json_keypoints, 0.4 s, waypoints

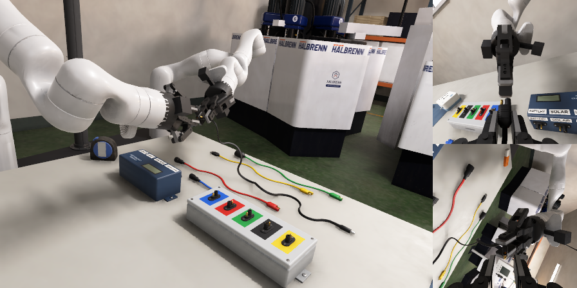R 595 -99 194, -12 95 -28, -45 20 87, 22. L 584 -22 177, 36 -89 -27, -88 -22 -42, 15. Camera 1032 -620 383, -53 77 -35, 80 59 9
{"right": {"points": [609.3, -213.6, 227.7, 604.4, -103.6, 175.4, 585.4, -95.1, 212.5]}, "left": {"points": [541.4, 85.6, 209.8, 568.5, -25.6, 169.7, 599.7, -17.7, 184.4]}}

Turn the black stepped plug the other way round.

{"right": {"points": [605.7, -186.4, 217.5, 601.0, -75.5, 167.2, 581.7, -67.7, 204.2]}, "left": {"points": [541.3, 85.6, 209.5, 575.1, -23.9, 172.5, 592.7, -19.5, 180.8]}}
